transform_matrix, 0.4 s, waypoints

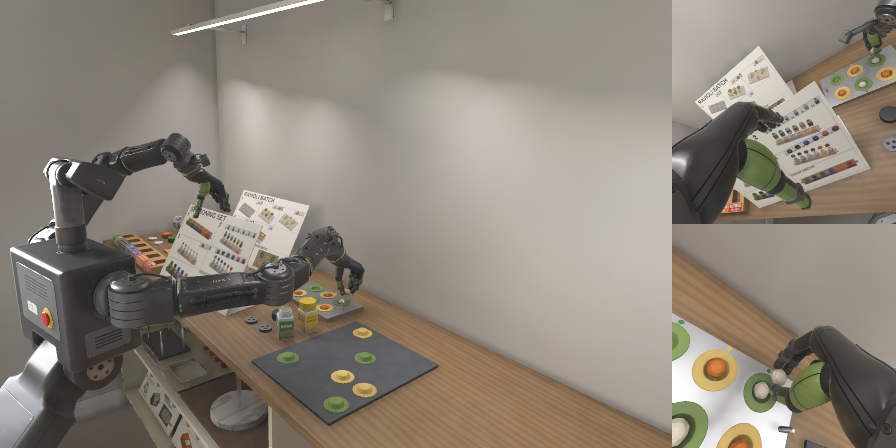R 705 -329 60, 1 0 -100, 96 -28 1, 18, tips 14 29 124, 23 62 126, 7 62 126, -10 41 62, -21 39 56. L 427 -12 317, 0 0 -100, -100 0 0, 96, tips 15 12 123, 21 -106 124, 4 -106 125, -13 -107 122, -28 -104 102. Base. Camera -457 -1135 645, 78 58 -25, 60 -80 3
right matrix: 0.279 0.960 0.010 0.705 0.960 -0.279 0.002 -0.329 0.005 0.009 -1.000 0.060; gripper: 0.018; thumb: 0.014 0.029 0.124; index: 0.023 0.062 0.126; middle: 0.007 0.062 0.126; ring: -0.010 0.041 0.062; little: -0.021 0.039 0.056
left matrix: 0.001 -1.000 -0.002 0.427 -1.000 -0.001 0.001 -0.012 -0.001 0.002 -1.000 0.317; gripper: 0.096; thumb: 0.015 0.012 0.123; index: 0.021 -0.106 0.124; middle: 0.004 -0.106 0.125; ring: -0.013 -0.107 0.122; little: -0.028 -0.104 0.102
base: 0.000 0.000 0.000

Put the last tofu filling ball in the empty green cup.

right matrix: 0.183 0.983 0.006 0.719 0.983 -0.183 0.003 -0.224 0.004 0.005 -1.000 0.059; gripper: 0.003; thumb: 0.014 0.032 0.124; index: 0.024 0.061 0.125; middle: 0.007 0.060 0.125; ring: -0.010 0.040 0.063
left matrix: 0.001 -1.000 -0.002 0.427 -1.000 -0.001 -0.001 -0.012 0.001 0.002 -1.000 0.317
